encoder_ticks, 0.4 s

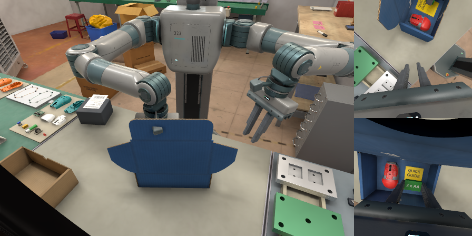R joints 90 14 -88 82 -90 92 -123, 655 -10 74, 0 0 -100, 19 -98 0, 55. L joints 91 55 -79 110 99 -92 7, 569 281 140, 3 -17 -98, -75 -66 9, 26. Torso joints 603. Base. Camera 1077 146 595, -76 -17 -63, -21 98 -1
3077,2206,1048,2981,1021,3097,651,55,3085,2678,1152,3296,3172,1000,2125,26,603,0,0,2048

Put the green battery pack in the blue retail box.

3045,2205,1015,2976,995,3050,653,50,3088,2678,1153,3296,3175,998,2126,26,600,0,0,2048
